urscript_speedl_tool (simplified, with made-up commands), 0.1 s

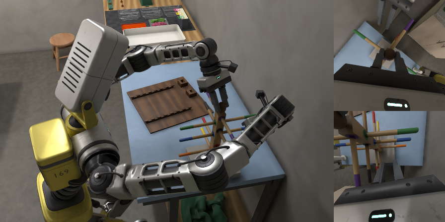R 289 742 700, -17 90 39, 92 0 40, 20. L 194 676 765, 31 86 -39, -78 0 -62, 30. Base. Camera 1005, 0 68 74, 100 0 0

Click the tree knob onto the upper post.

right: speedl(in_tool([0.000, 0.000, 0.000, 0.00, 0.00, 0.00]), a=5)
right: rq_move(208)
left: speedl(in_tool([-0.014, 0.001, 0.027, 0.00, 0.00, 0.00]), a=5)
left: rq_move(209)
set_base([0.000, 0.000, 0.00])
